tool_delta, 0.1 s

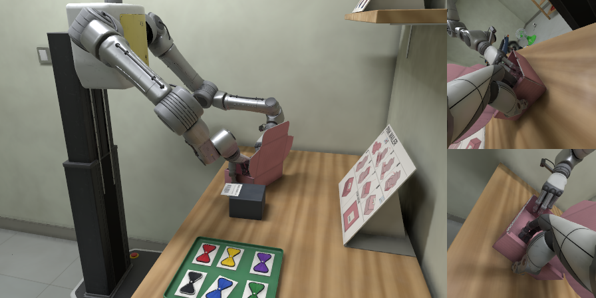R 60 611 1265, 7 100 -4, 59 -1 81, 59, tips 13 14 134, 26 92 136, 7 87 135, -11 44 71. L 180 595 1412, 17 93 -34, 67 14 73, 3, tips 18 -43 132, 26 -63 134, 6 -63 133, -11 -46 61. Base. Camera 1430, 0 35 94, 100 1 0

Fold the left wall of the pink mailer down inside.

R501492513506499500489t500505500i499492500m500497500r500500500 L501500502500501500497t498471485i496514494m500515492r500500500 B500500500
